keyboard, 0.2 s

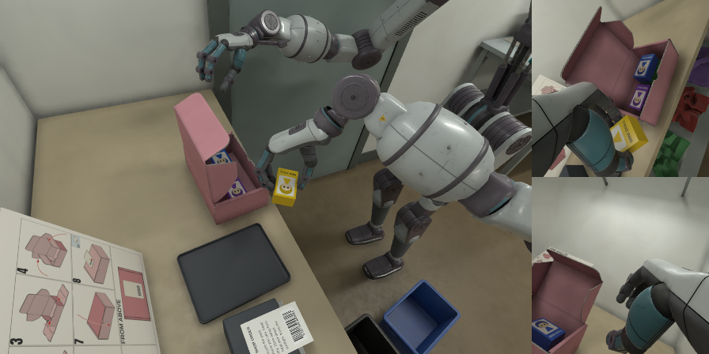R -112 472 784, -36 71 -60, -57 -68 -46, 52, tips 22 22 153, 30 94 154, 5 94 154. L 84 534 462, 3 97 -25, 99 -6 -11, 47, tips 22 -26 153, 30 -92 154, 6 -93 154. Base. Camera 1474, 5 75 66, 100 -7 0

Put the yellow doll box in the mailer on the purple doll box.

L> a16 w36 q12 x15
